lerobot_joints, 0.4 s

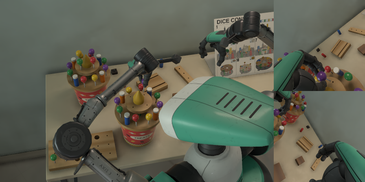R joints 154 88 -78 129 106 -108 44, 339 -301 358, -1 -1 -100, 100 1 -1, 53, tips 15 13 124, 24 80 125, 7 81 125, -10 40 66, -21 39 59. L joints 135 23 -87 104 91 -75 55, 464 -81 292, 0 0 -100, -85 52 0, 17, tips 15 -30 124, 24 -63 125, 6 -61 125, -10 -43 56, -22 -42 51. Torso joints 143. Base. Camera -137 486 1126, 51 -45 -73, -66 -75 0
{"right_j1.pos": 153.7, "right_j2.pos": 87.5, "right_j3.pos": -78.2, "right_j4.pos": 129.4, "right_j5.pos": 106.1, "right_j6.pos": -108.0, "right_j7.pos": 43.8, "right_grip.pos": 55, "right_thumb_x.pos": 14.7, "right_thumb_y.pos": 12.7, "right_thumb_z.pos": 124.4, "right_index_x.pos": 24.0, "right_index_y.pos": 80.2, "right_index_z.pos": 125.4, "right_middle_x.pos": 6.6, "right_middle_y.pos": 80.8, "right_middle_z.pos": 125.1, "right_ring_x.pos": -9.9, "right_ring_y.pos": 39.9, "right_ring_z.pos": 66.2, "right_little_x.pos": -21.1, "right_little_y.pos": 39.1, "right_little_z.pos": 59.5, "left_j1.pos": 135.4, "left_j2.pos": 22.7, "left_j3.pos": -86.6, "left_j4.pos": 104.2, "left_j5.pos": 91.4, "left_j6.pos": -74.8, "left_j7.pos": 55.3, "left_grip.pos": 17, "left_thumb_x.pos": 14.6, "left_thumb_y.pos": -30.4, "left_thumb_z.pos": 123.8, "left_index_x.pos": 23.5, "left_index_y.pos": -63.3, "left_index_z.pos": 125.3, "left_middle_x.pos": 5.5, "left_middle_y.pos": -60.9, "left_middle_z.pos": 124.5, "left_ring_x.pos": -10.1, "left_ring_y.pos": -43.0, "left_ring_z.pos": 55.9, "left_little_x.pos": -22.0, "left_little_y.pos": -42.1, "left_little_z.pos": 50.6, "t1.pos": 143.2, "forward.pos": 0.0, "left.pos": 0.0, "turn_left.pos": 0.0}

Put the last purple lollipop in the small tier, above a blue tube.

{"right_j1.pos": 153.7, "right_j2.pos": 87.6, "right_j3.pos": -78.2, "right_j4.pos": 129.4, "right_j5.pos": 106.1, "right_j6.pos": -108.0, "right_j7.pos": 43.8, "right_grip.pos": 56, "right_thumb_x.pos": 14.8, "right_thumb_y.pos": 12.3, "right_thumb_z.pos": 124.4, "right_index_x.pos": 23.9, "right_index_y.pos": 80.4, "right_index_z.pos": 125.5, "right_middle_x.pos": 6.6, "right_middle_y.pos": 81.2, "right_middle_z.pos": 125.5, "right_ring_x.pos": -9.9, "right_ring_y.pos": 40.0, "right_ring_z.pos": 66.3, "right_little_x.pos": -21.3, "right_little_y.pos": 39.5, "right_little_z.pos": 59.0, "left_j1.pos": 133.0, "left_j2.pos": 25.7, "left_j3.pos": -85.9, "left_j4.pos": 106.6, "left_j5.pos": 91.5, "left_j6.pos": -72.2, "left_j7.pos": 56.8, "left_grip.pos": 2, "left_thumb_x.pos": 16.0, "left_thumb_y.pos": -42.0, "left_thumb_z.pos": 120.8, "left_index_x.pos": 22.4, "left_index_y.pos": -56.5, "left_index_z.pos": 123.7, "left_middle_x.pos": 6.3, "left_middle_y.pos": -56.1, "left_middle_z.pos": 122.1, "left_ring_x.pos": -10.2, "left_ring_y.pos": -42.8, "left_ring_z.pos": 55.3, "left_little_x.pos": -21.4, "left_little_y.pos": -41.2, "left_little_z.pos": 51.1, "t1.pos": 143.2, "forward.pos": 0.0, "left.pos": 0.0, "turn_left.pos": 0.0}
